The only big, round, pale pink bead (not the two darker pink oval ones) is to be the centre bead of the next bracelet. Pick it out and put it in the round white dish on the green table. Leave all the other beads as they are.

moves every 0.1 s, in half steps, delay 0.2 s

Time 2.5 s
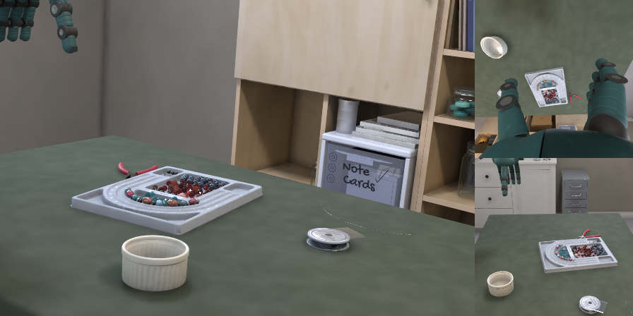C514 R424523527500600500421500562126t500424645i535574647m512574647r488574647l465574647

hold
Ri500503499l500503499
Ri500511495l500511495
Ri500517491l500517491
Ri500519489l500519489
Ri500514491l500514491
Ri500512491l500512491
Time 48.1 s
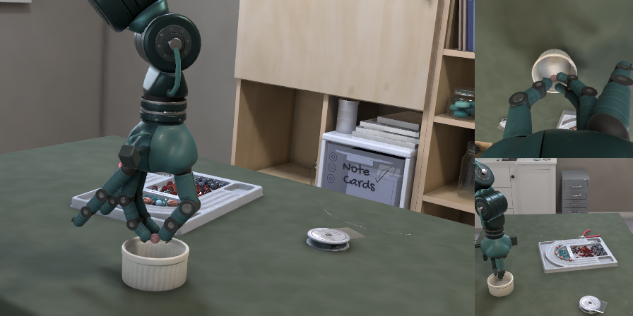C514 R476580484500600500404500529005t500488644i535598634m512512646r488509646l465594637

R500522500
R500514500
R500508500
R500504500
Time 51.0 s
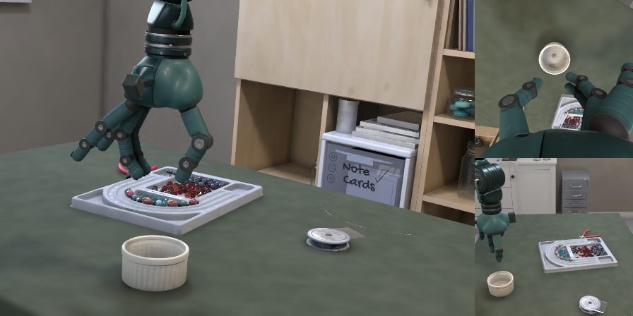C514 R476558484500600500404500529039t500470644i535602629m512528646r488528646l465602629

hold
hold
hold
hold
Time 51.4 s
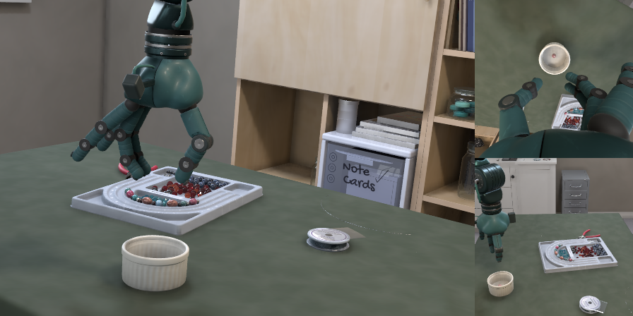C514 R476558484500600500404500529039t500470644i535602629m512528646r488528646l465603629

done
